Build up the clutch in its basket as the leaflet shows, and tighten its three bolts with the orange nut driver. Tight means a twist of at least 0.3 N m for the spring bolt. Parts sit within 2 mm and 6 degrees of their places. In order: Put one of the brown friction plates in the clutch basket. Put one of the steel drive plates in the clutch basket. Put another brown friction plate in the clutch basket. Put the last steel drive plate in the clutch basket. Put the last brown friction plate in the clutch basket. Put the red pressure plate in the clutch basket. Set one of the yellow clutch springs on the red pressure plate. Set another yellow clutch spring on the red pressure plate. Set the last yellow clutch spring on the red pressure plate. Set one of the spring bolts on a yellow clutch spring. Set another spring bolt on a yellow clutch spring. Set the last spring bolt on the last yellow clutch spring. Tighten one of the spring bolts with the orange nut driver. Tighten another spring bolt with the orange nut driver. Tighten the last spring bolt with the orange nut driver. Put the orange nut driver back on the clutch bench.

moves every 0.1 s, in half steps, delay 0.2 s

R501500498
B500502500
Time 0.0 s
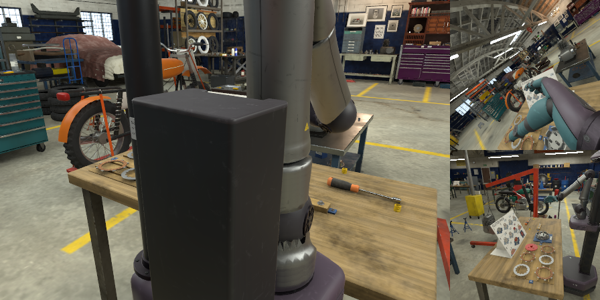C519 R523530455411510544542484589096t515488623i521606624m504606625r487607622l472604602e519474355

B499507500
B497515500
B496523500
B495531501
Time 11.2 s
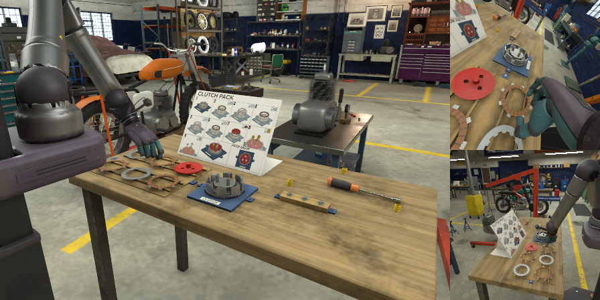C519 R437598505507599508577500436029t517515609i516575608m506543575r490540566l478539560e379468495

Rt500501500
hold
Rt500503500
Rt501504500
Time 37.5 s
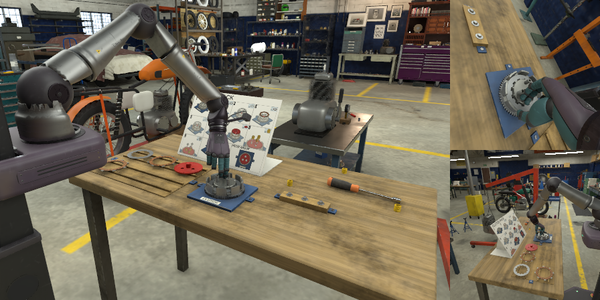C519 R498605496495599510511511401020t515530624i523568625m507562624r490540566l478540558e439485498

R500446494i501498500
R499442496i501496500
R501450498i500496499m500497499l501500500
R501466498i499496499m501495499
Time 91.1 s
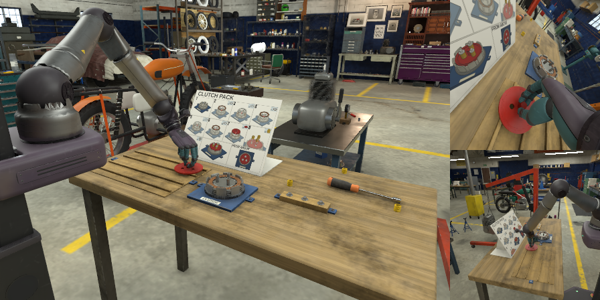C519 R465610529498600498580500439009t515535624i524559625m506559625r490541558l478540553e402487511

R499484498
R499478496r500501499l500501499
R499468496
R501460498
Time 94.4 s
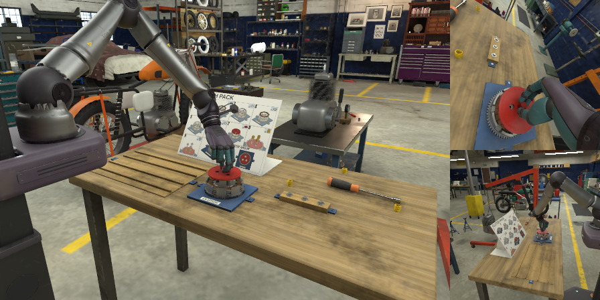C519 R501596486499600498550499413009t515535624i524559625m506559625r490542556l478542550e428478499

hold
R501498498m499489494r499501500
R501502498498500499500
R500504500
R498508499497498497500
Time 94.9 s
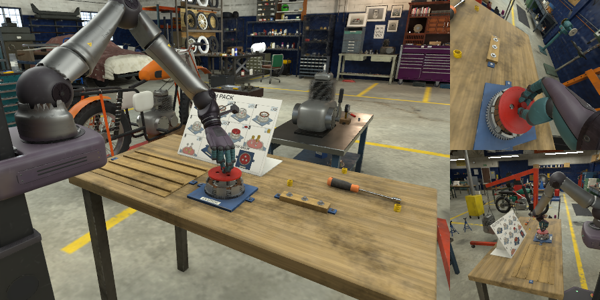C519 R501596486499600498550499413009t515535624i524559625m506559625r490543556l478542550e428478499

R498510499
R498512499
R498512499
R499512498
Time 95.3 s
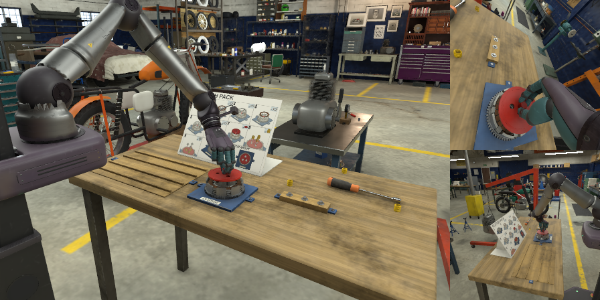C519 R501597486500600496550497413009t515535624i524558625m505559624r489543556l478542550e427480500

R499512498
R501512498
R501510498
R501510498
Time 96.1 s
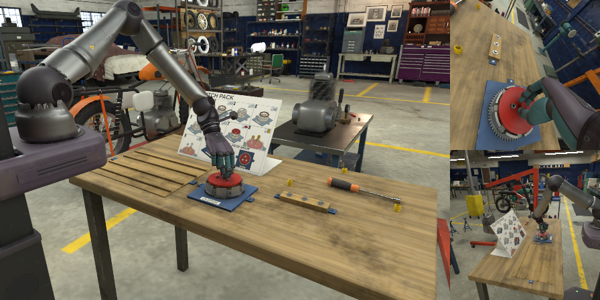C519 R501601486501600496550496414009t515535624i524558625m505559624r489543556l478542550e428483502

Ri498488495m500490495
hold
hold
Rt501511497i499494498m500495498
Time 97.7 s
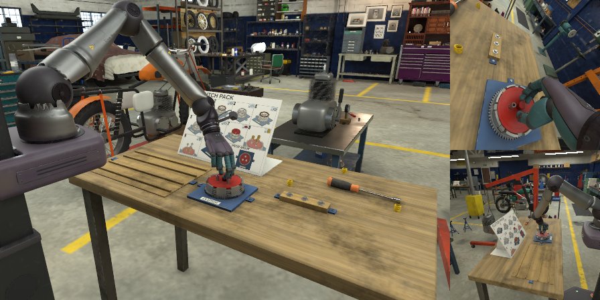C519 R500601486501600496550496414024t515527624i524566625m506566623r490540564l479539558e428483502

R504454495
R499454498m500500501
R499458498m499493499
R499470498m499492498
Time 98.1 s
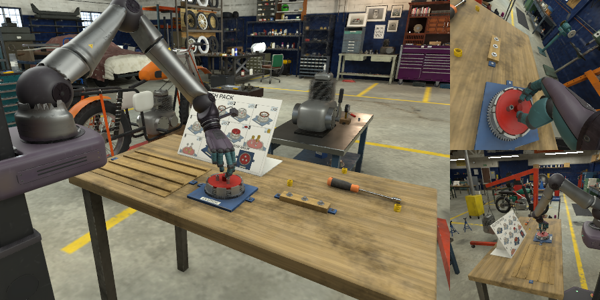C519 R501598486501600496550496413029t515527624i524566625m507575627r490540565l478539560e428480500

Rm500495499
R501492498
Rm500499500
hold
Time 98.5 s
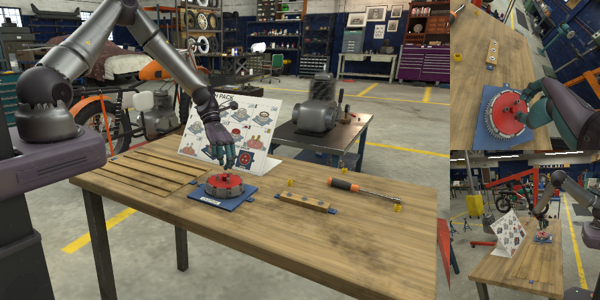C519 R501592486501600496550496413025t515527624i524566625m506568625r490540566l478539560e426476498

hold
Ri500501500
Rt500496502i499506502m500496498
Rt499484503i497519503m499484486
Rt500471501i496529501m499479469
Rt500468497i493530496m500483459
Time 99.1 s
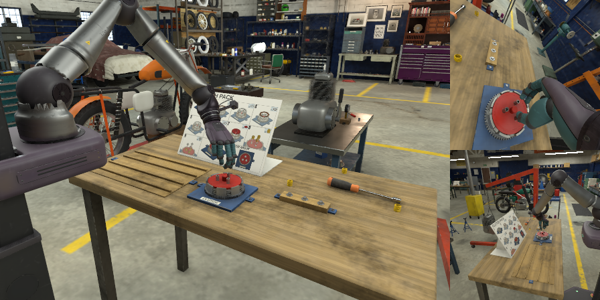C519 R501592486501600496550496414028t515524625i524571627m506564624r490540566l478539560e426476498

Rt501477496i494520495m501493466
Rm501498484
Rt500495499m500499494
Rm500500497
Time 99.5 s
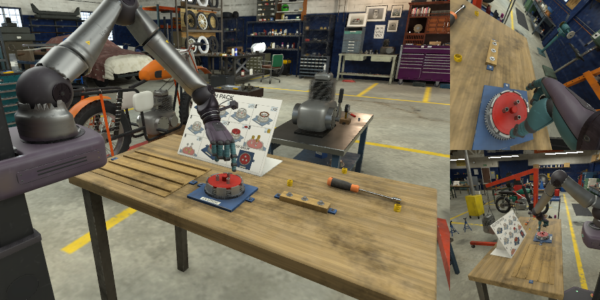C519 R501592486501600496550496414068t515491624i516604624m506543578r490540566l478539560e426476498

hold
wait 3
B504495500
B511486500
B519475500
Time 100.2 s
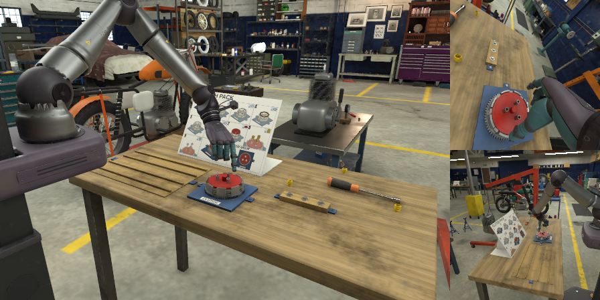C519 R501592486501600496550496414072t515488623i516606623m506543574r490540566l478539560e426476498

B526465499
B532458499
B536453500
B537452500
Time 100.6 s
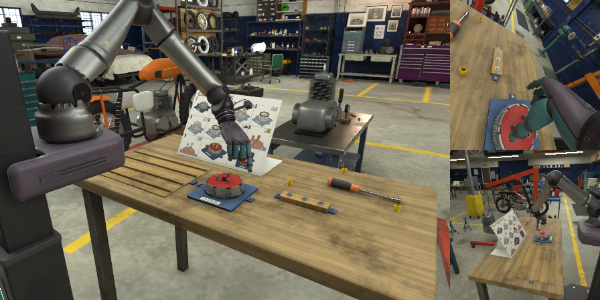C519 R516592485501600496550496413072t515488623i516606623m506543574r490540566l478539560e439476498

B535454499
B531459499
B526466500
B519475500
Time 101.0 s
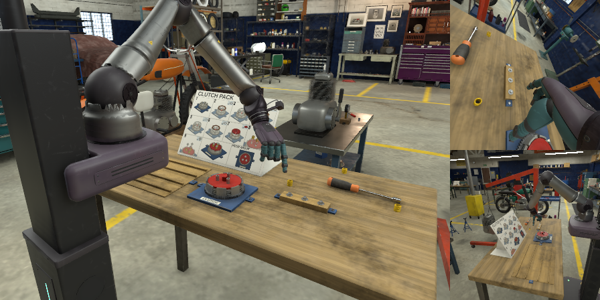C519 R543592485500600496550496413072t515488623i516606623m506543574r490540566l478539560e465476498

B511485500
hold
hold
hold
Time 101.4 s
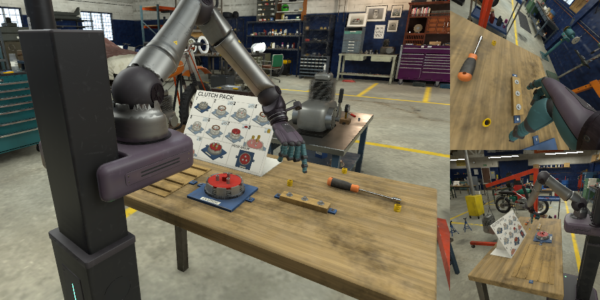C519 R555592485500600496550496413072t515488623i516606623m506543574r490540566l478539560e479476497

hold
hold
hold
hold
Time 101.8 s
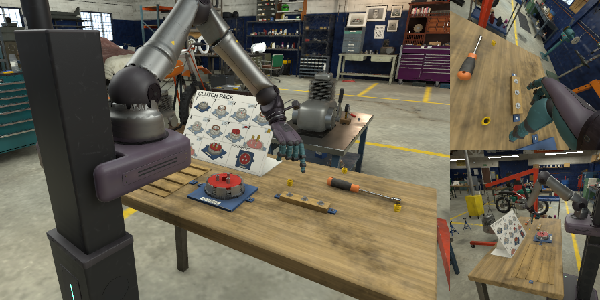C519 R554592485501600496550496413072t515488623i516606623m506543574r490540566l478539560e479476497

hold
hold
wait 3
R518500489503500497500t500503501i499494502
R540502478505500491500t500512501i499481502
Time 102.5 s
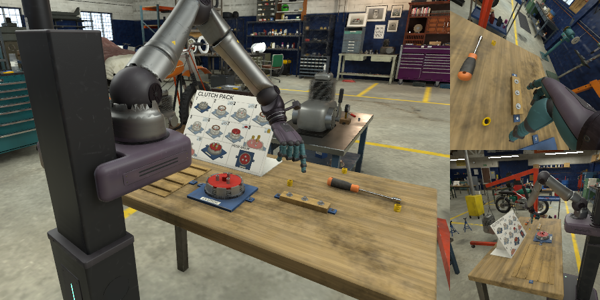C519 R554592485501600496550496413072t515488623i516606623m506543574r490540566l478539560e479476497

R576504462510502480500t500511501
R608506446513502469500t500513500
R634506433519504456500t500511500i500490500
R647510427522504448500t500513500i500489500
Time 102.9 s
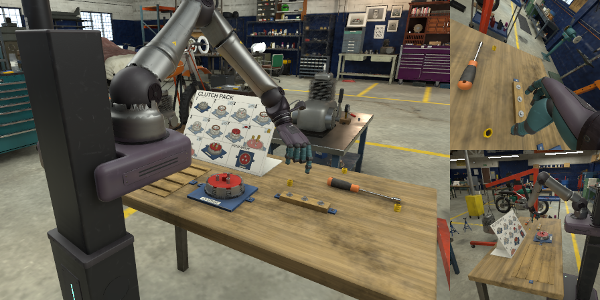C519 R562593482507600499549496413052t515499624i515588626m506543574r490540566l478539560e481477497

R654516424520504452500t500513500i500489500
R658522424518502461500t500511500
R662532425516502480500t500510500i500494500e622568453
R662540425514502494500t501500500e644552413
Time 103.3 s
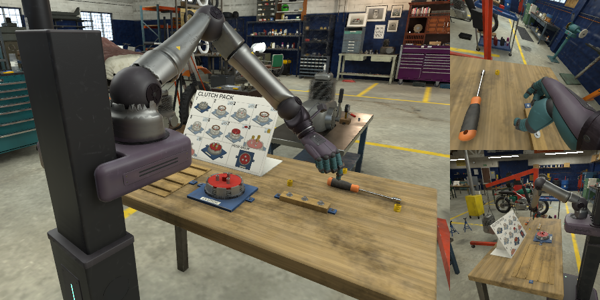C519 R585594471531595509546493411030t515514624i515576626m506543574r490540566l478539560e489487500

R658546426513502500500t501507499i502487498m500500498r500500499l500501498e647550391
R648544429512502501500t500501500i500497500m500501500r500500501l501500500e631556389
R619536441509502497500t500510498i501491498m500500499r500500499l501500499e600556409
R588526455507502496500t499501500i499505500m500500501r500500501l500500501e567550434
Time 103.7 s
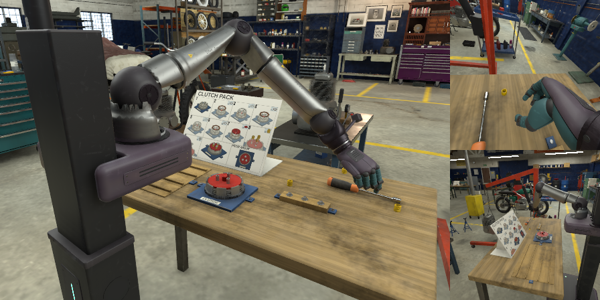C519 R611601460536592515545497411019t516521624i516567625m506543573r490540565l478539559e509496489

R552516474506500495500i499505500m500500501e539534461
Ri499506501e518520482
hold
hold
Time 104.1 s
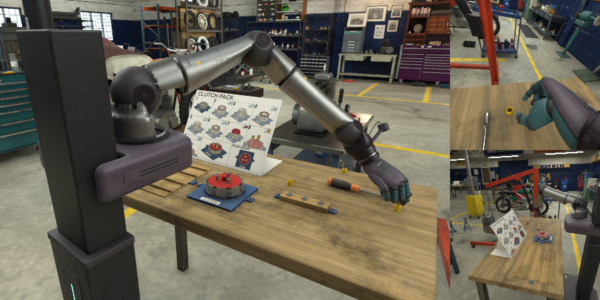C519 R625605453537591518544500410018t515524624i515570625m506543574r490540566l478539559e522504477

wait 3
R498498501
R495498503
hold
hold
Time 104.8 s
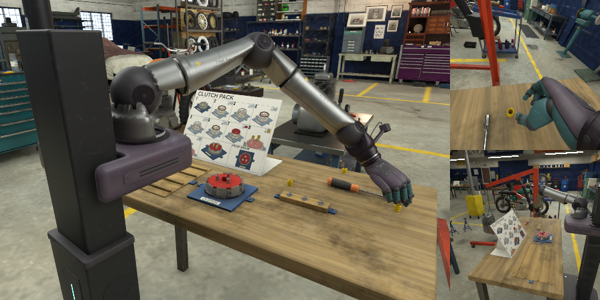C519 R626606452538591519544500410019t515523624i515571625m506544574r490540566l478539560e523505476

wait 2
R501502504
R503508509
R506518516
R508526521
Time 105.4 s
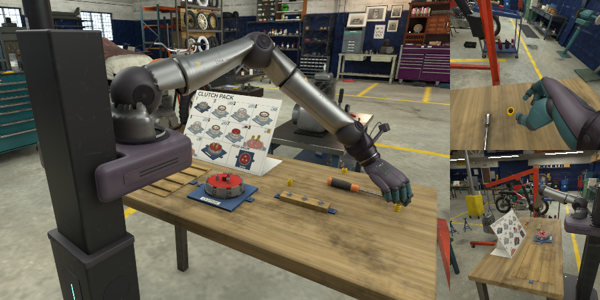C519 R625606453538591519544500410019t515523624i515571625m506544574r490540566l478539560e522505477

R511528520
R512526516
R514524510
R512522508
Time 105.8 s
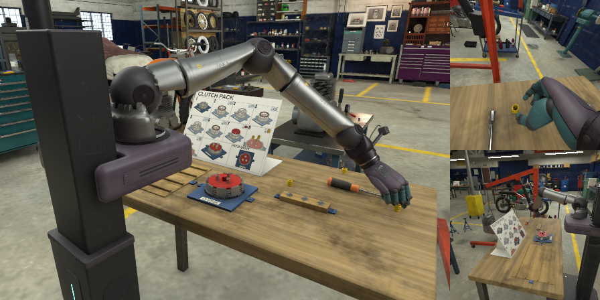C519 R627609456538591519544500410019t515523624i515571625m506544574r490540566l478539560e523509477

R509516505
R507512504
hold
hold
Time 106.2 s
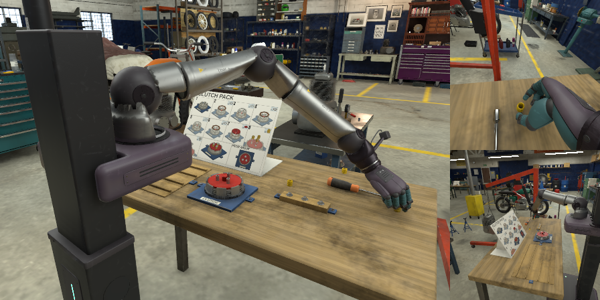C519 R629613457538591519544500410019t515523624i515571625m506544574r490540566l478539560e524514477

hold
Rt500504500i500495500
hold
Rt500504500i500495500
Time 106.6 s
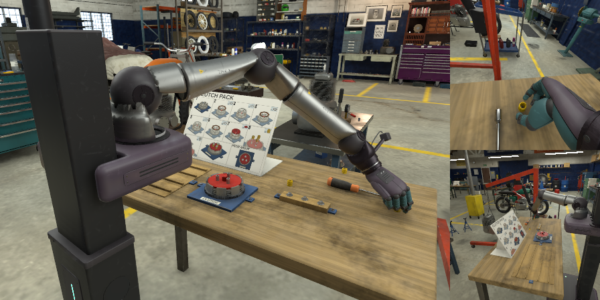C519 R630614458538591519544500410019t515523624i515571625m506544574r490540566l478539560e525515476

Rt500504500i500495500
Ri500495500
Rt500503500i500495500
Rt500503500i500495500
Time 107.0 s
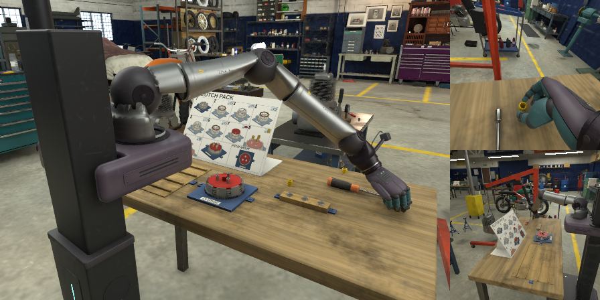C519 R630614458538591519544500410010t515528624i515564625m506544574r490540566l478539560e525515476

Rt500503500i501495500
Rt500502500i500497499
Rt500506498i501493497m500500498r500501498l501500498
Rt501508497i501492497m500500497r500500497
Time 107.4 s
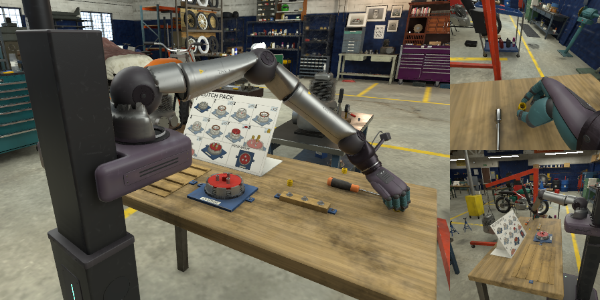C519 R630614458538591519544500410007t515530625i516560626m506544574r490540566l478539560e525515476

Rt501510498i501492498m500500497l501500497
Rm500500497r500500497
Rm500500497r500500497l500500498
Rm500500497r500500497l500500498
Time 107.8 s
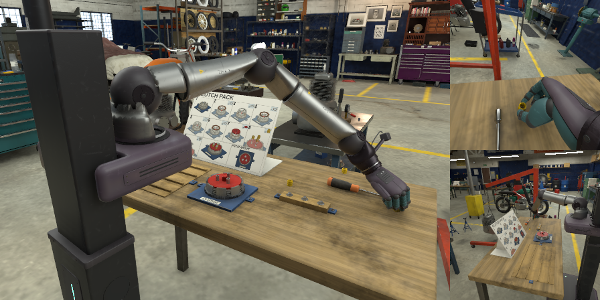C519 R630614458538591519544500410006t515531624i516560625m506544571r490540563l479539557e525515476

hold
Rm500500497r500500497l500501498
hold
R498496499m500500497r500501497l500501498
R498492499
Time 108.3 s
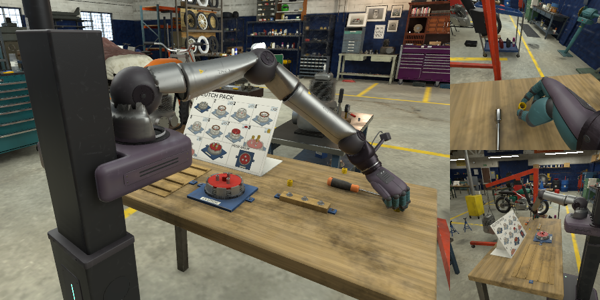C519 R630614458538591519544500410006t515531625i516560626m506544567r491540559l479540554e525515476

R498488499m500500497l500501498
R498482499m500501498r499501499
R498472499
R498464499
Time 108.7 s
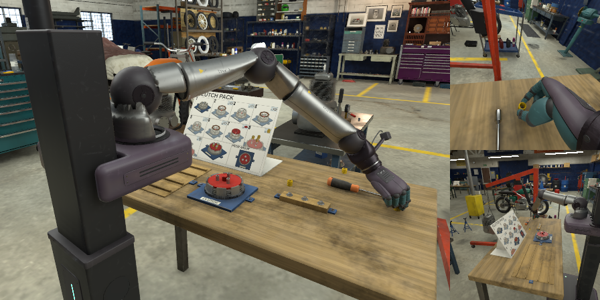C519 R630613458538591519544500410006t515531625i516560626m507544564r491541557l478541552e525515476

R496456499r500502499
R496454499
R498458499
R498468499
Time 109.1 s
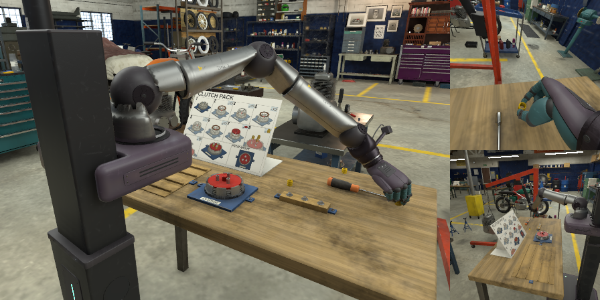C519 R630608458538591519544500410006t515531625i516560626m507545563r490542556l478541551e524511476

R498480499
hold
hold
R498496499
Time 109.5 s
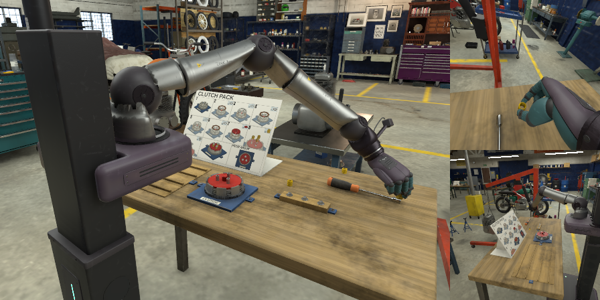C519 R630603458538591519544500410006t515531625i516560626m507545563r490543556l478541551e523507476

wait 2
R482492503
R459486511
R425474522501498498500
R393464531501496498500e429430558
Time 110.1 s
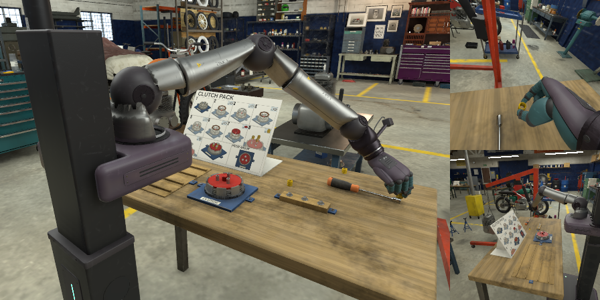C519 R629603458538591519544500410006t515531625i516560626m507545563r490543556l478541551e523506476

R367456540501494498500
R352452544500494500500
R345454546500494500500
R343456545502494501500
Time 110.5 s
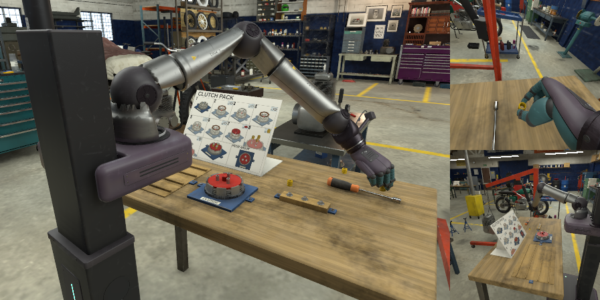C519 R615598463538590520546500411006t515531625i516560626m507545563r490543556l478541551e513496485

R341462545502494501500
R341470545502494501500
R338478546499494502500
R338484546500494500500
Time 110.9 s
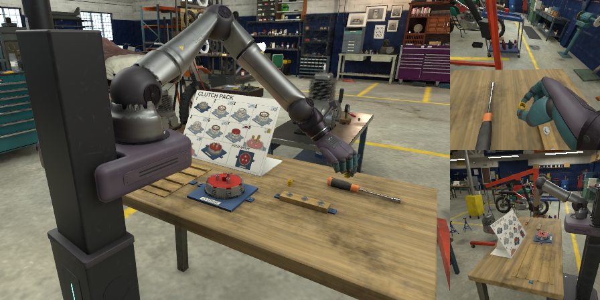C519 R591591471538590522549500413006t515531625i516560626m507545563r490543556l478541551e493485496

R343486545500494500500
R354488542502494501500
R382490534502494501500
R412494524
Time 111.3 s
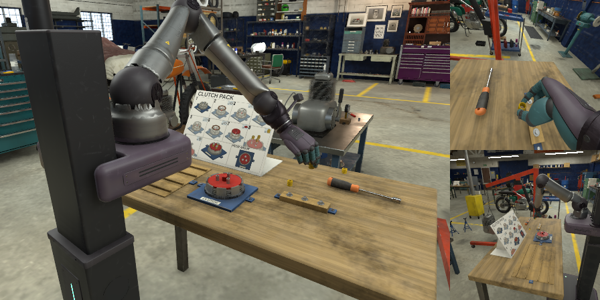C519 R565588479537590523552500415006t515531625i516560626m507545563r490543556l478541551e469481504

R449496512e454488495
R474498505
hold
hold
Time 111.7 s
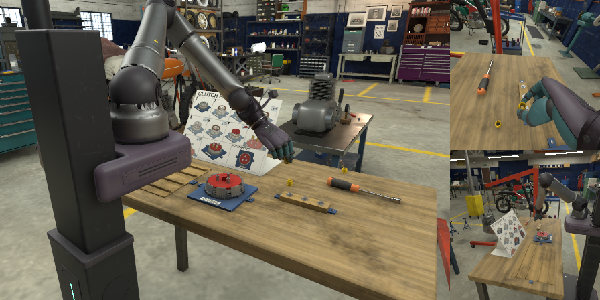C519 R549587484537590525554501416006t515531625i516560626m507545563r490543556l478541551e453479505

hold
R501500498
hold
hold
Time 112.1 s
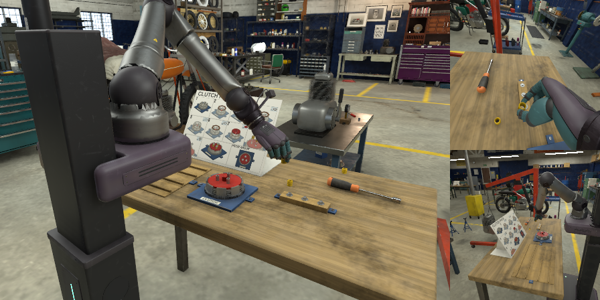C519 R548587485536590525554501416006t515531625i516560626m507545563r490543556l478541551e452478505

R503500497
hold
R504500495
hold
R501500496
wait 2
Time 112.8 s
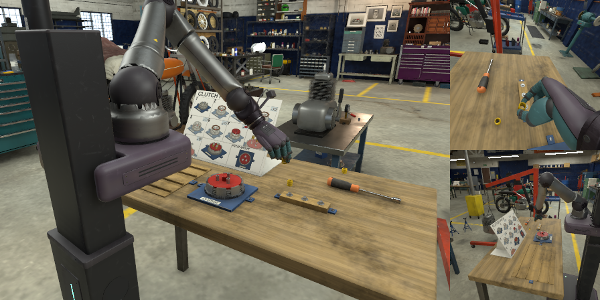C519 R548587485536590525554501416006t515531625i516560626m507545563r490543556l478541551e453478505

B498503500
B492511500
B483522499
B475532499
Rt500508497 B469540499
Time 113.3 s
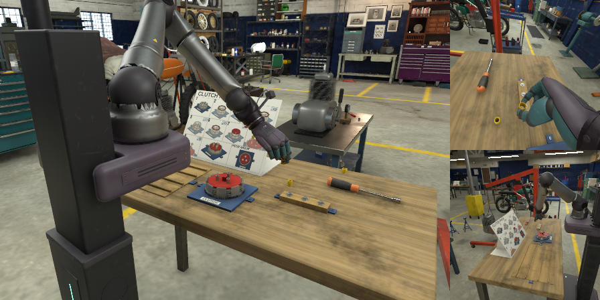C519 R547587485536590525554501416006t515531625i516560626m507545563r490543556l478541551e450478505

B466545500
B464548499
B464547499
B467543499
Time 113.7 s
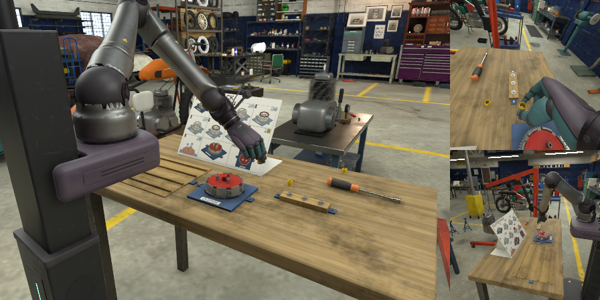C519 R526587484536590525554501416006t515531624i516560626m507545563r490543556l478541551e430478505

B472536500
B479528499
B487518499
B495507500
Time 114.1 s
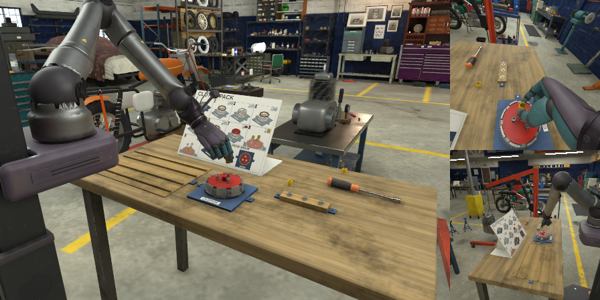C519 R501587485537590524554501416006t515531624i516560626m507545563r490543556l478541551e406478506

hold
hold
hold
hold
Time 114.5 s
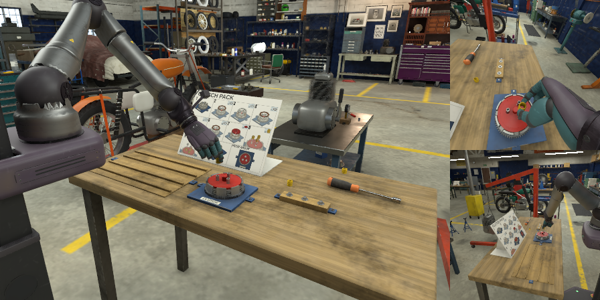C519 R496587485536590524554501416006t515531624i516560626m507545563r490543556l478541551e401478506

hold
hold
hold
R499508498
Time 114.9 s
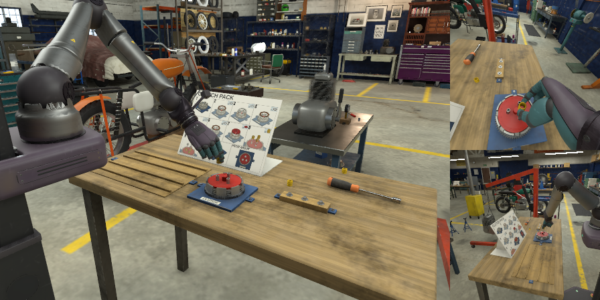C519 R496587485536590524554501416006t515531624i516560626m507545563r490543556l478541551e400478506

R497518497
R495534496500498500500
R495546496
R495546496499498502500
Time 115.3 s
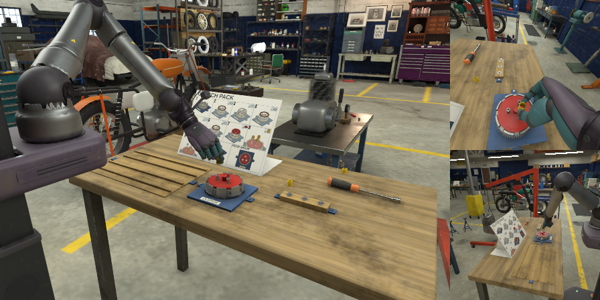C519 R496588485536590524554501416006t515531624i516560626m507545563r490543556l478541551e400479506

R495538496
R497524497
hold
R499504498502500501500
